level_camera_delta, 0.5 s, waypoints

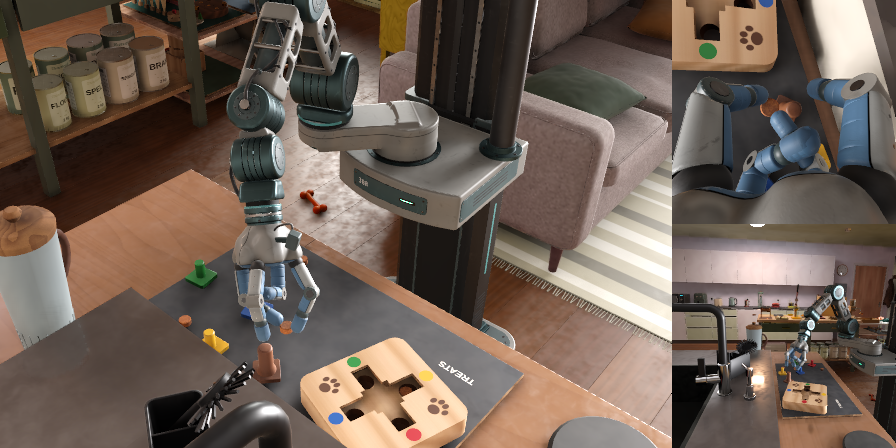R -96 830 862, 9 83 -55, -96 21 16, 12, tips 0 -38 157, 48 0 158, 0 -7 144, 23 0 98. Camera 1712, 0 59 81, 100 0 0

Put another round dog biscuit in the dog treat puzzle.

R599520451501502500488t500505499i501500500m500494495r500500500
